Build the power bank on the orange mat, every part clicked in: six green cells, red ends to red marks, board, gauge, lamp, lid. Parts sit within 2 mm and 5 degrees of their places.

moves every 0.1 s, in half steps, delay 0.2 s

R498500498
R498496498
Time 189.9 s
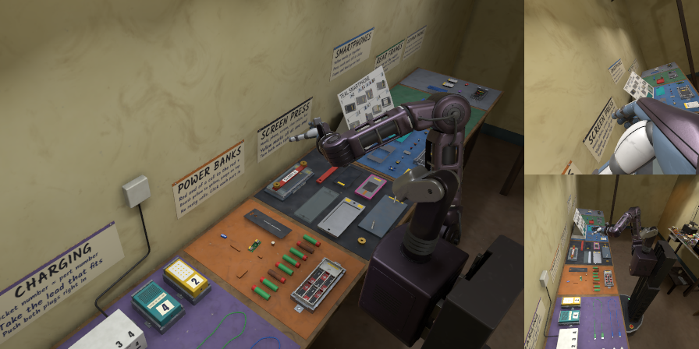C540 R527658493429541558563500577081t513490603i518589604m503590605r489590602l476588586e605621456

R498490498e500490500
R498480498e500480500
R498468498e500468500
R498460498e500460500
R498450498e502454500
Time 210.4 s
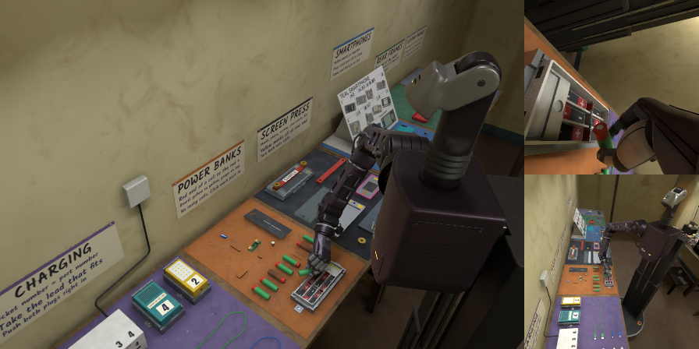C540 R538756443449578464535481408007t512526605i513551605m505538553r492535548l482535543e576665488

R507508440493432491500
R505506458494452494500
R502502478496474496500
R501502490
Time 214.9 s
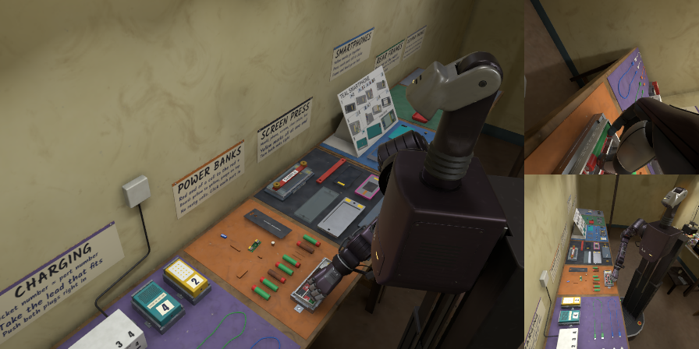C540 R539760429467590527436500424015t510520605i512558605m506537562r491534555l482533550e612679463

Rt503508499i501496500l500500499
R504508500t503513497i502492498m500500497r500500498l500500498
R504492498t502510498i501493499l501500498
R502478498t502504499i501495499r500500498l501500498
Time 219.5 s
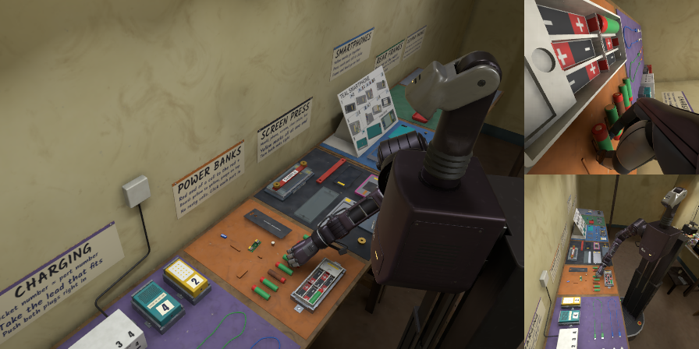C540 R524767466454580538436500423007t513523604i513549605m506537560r491534553l482533548e602680469

R498488498t501507498i501493498m500500497r500500498l500500498
R498474498t501506499i501494499r500500498l500500498
R500456496502496500500i501494498m500500498
R503446492502488500500r500501499l500501499
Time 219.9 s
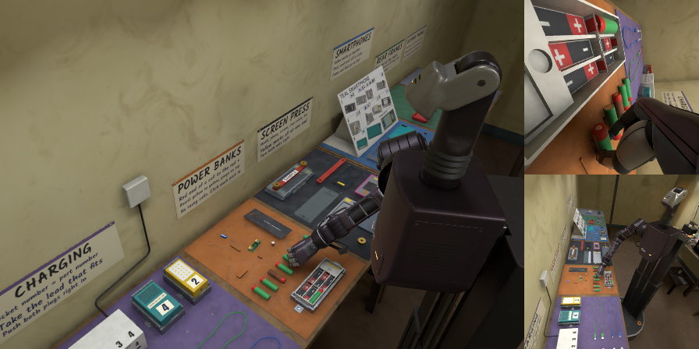C540 R524765465454580538436500423007t513523604i513550606m506537557r492534551l482533546e602680470

R504452480504468498500r500501499
R507470466504446496500t500508498i501493498
R512488455506424496500t500510497i501491497m500501499r500501499l500501499
R514498451506414496500t500511497i501490497m500501498r500501499
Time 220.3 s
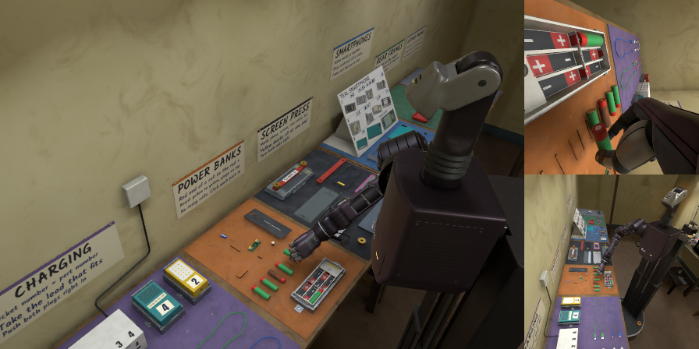C540 R525756462448580531451502413008t513523605i513550606m506537555r492535549l482534545e601670479

R516502449508410499500t501512497i502488496r500501498l500501499
R516502449508410499500t501513496i502487495l500500499
R516502449508408499500i502486495
R514504451508408499500
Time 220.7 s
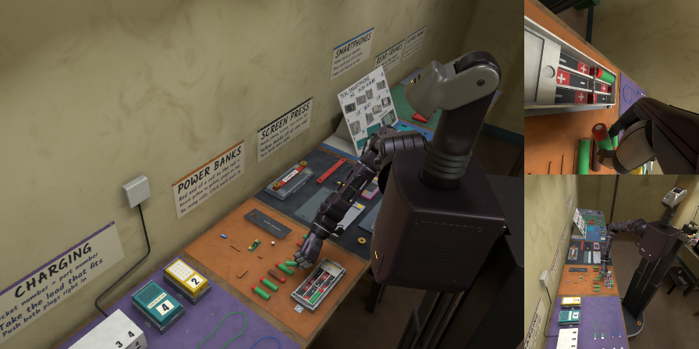C540 R527756453439579507498507400007t513524604i513550606m506538554r492536548l482535544e588664487

R514506451508410501500t501514496i502487495
R512508451506414502500m500500499
R507506458506428502500
R504506470504448502500
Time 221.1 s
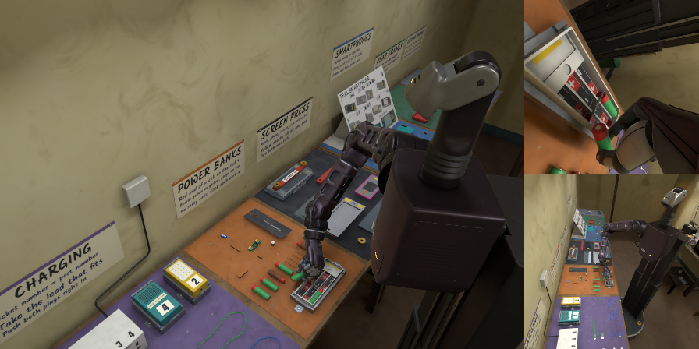C540 R531757443444579476553512416007t513524604i513549606m506538553r492536547l481535543e574662490

R501502482502472500500
Rt501512497i502489496
Rt501507498i501493498
Rt501506498i501494498m499500501r500500501
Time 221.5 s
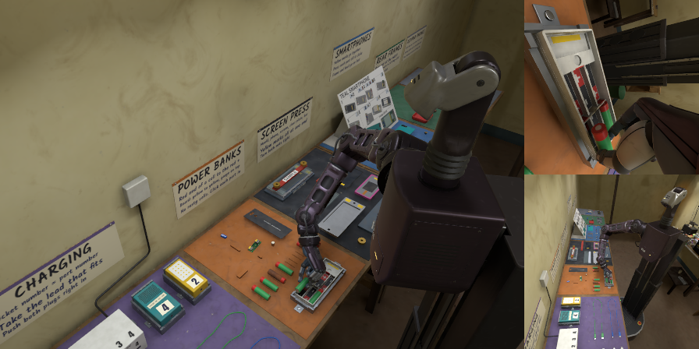C540 R532758437453579461576514436007t513524604i513549605m506538553r492536547l481535543e567665488

Rm499500502l501500501
R500500498i501494498
Rt500507499r500500501
R502504496498500502500
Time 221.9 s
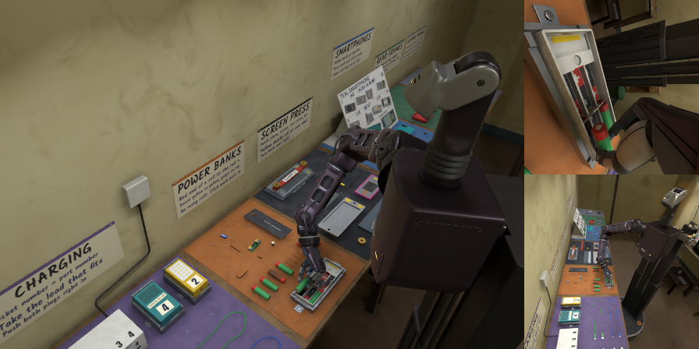C540 R532758437453579461576514436008t513523604i513550606m505538554r492536548l482535544e567665488

R502506496498502502500
R502508496498502502500
R500512498
R500512498
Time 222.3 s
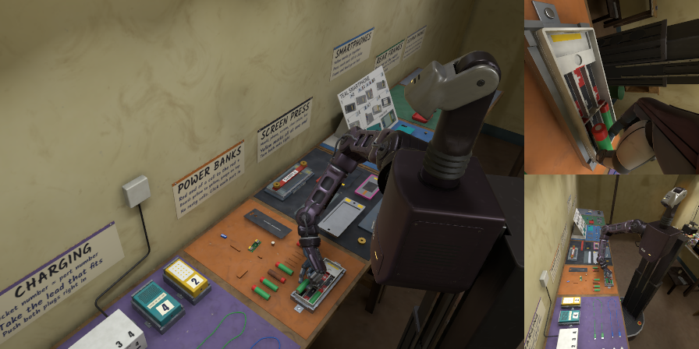C540 R532758437452578461575514435008t513523604i513550606m505538554r492536549l482535544e567666488

hold
hold
hold
hold
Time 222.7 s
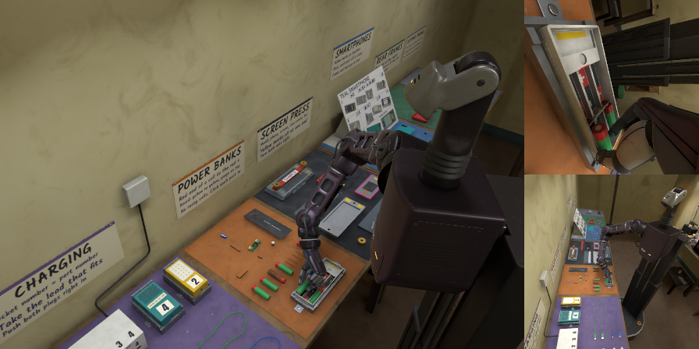C540 R532760437451578460575514435008t513523605i513550606m505538554r492536549l482535544e567667487

hold
Rt500503499i500497499
Rt500501500i500499500
Rt500498500i500502500
Rt500496500i500504500
Rt500494500i500508500m500500502r500500501l500500501
Rt500498500m500499504r500500503l500500502
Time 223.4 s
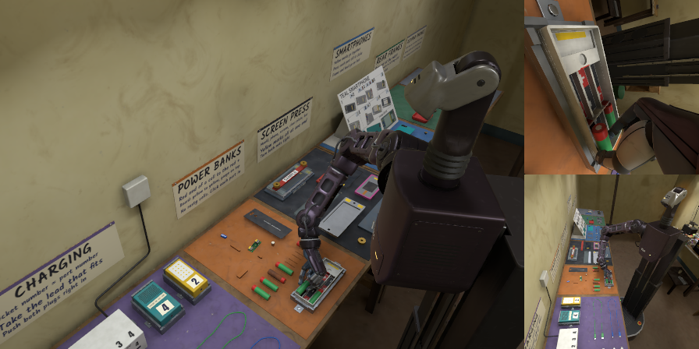C540 R532760437451578460575514435011t513522605i513552606m505538555r492536549l482535544e567667487

Ri499504500m500500503r500498505l500498504
Rt500502500m500499505
R500496498l500500502
R500490498496502496500r500500502l500500501
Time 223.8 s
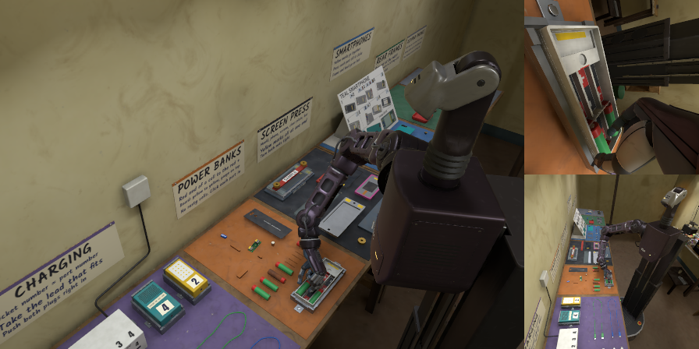C540 R532760437451578460575514435016t513519605i513559606m505537558r492534553l482533547e567667487

R498484498495512492500m500500502l500500501
R498482496495530488500
R500484494497550488500l500500501
R501490492499568488500
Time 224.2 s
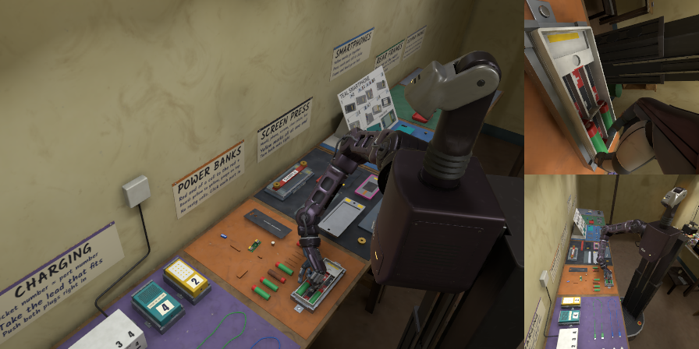C540 R532758437452579461572510432015t513520605i512559606m505536561r492534555l482533549e567667488

R499496492501580488500
R499500492501584488500
R499500492499586488500l501500501
R499498492497586488500
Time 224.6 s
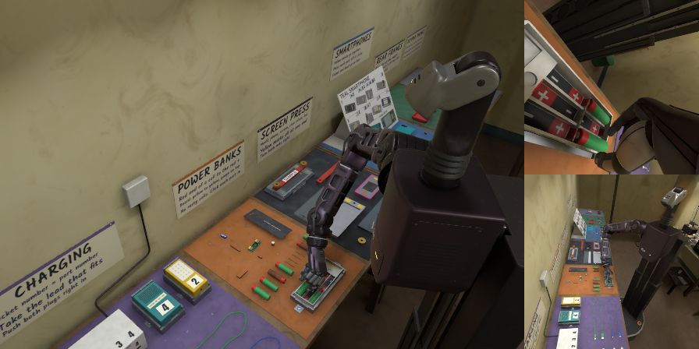C540 R532757437447583484536505407015t513520605i512559606m505536562r492534555l482533549e573664489

R497498492497584488500
R495498492495584490500
R494500494495580492500
R494502496493576491500e559536460
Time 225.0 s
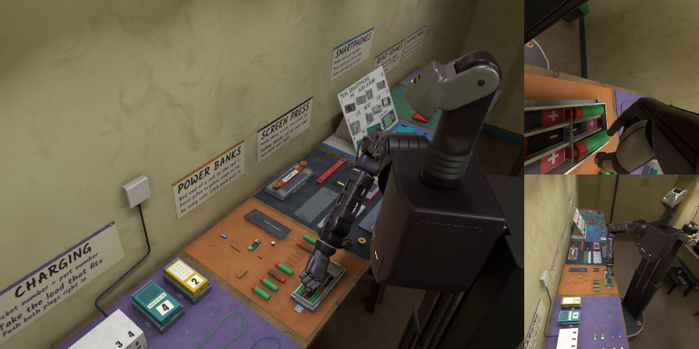C540 R532757436453587511481502402015t513520605i512559606m505536562r492534555l482533550e583666487

R494508496494560494500
R494516496496540498500
R496522498500518500500
R498526500500506500500
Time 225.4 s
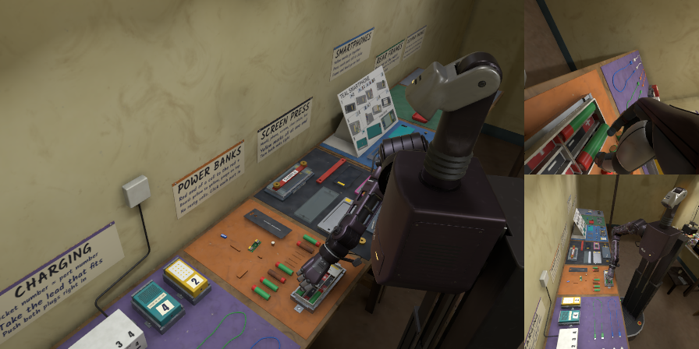C540 R532758436467591526438500422015t513520605i512558606m505536562r492534555l482533550e595674479

R498524500
R498520498i501499499
Rt502500500
Ri501500500
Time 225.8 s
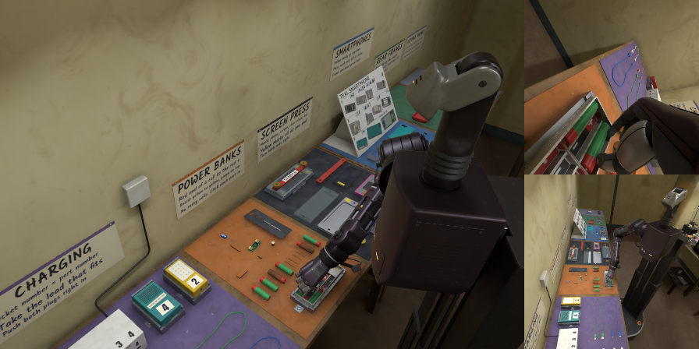C540 R531760436467590527435499424015t511520604i512558605m505536562r492534555l482533550e596676476

R502508498t503501500
R502492498t503504500i501498500
R502478498t503509499i502493499m500500498r500500498l500500498
R500466498t502514497i502487497m500500497
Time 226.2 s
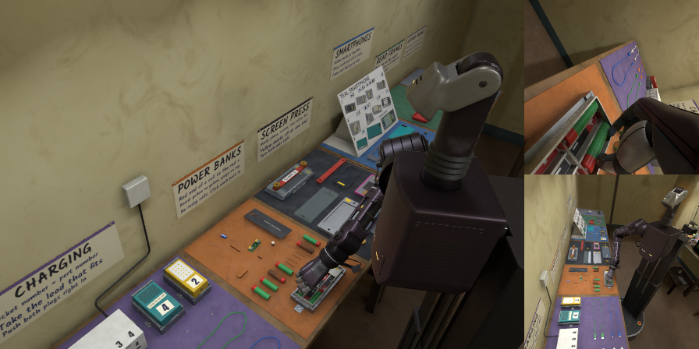C540 R531760436467590528435499424015t511521604i512559605m505536562r492534555l482533550e597677476

R498468498t500497501i500502501m500500501r500500501l500499500
Rt499493501l500500501
Rm500500502
R498500498i499503500l500500501
